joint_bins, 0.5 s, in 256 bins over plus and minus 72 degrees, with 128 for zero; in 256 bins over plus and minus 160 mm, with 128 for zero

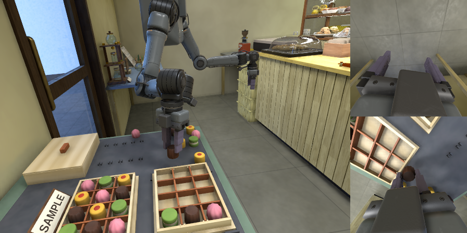R joints -17 20 57 100 54 -113 13, 115 -692 1022, -6 -10 -99, -87 50 0, 35. L joints 19 2 4 78 1 -97 -5, 541 285 938, 0 0 -100, 0 -100 0, 94. Torso joints 600. Base. Camera 231 -1260 1369, -16 91 -39, 99 14 -8

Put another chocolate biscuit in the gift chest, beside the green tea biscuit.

156 151 142 79 115 149 115 90 128 128 128 128 128 128 128 255 128 128 128 128
